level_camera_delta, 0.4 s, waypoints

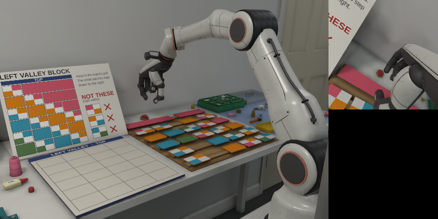R -50 367 1307, 2 100 -2, -59 3 81, 34, tips 22 29 161, 22 105 163, 9 62 105, -14 57 94, -31 56 85. Base. Camera 479, 1 30 96, 100 -2 0

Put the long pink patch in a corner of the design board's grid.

R496510502501500501500t500500500m500500500r500500500l501500500
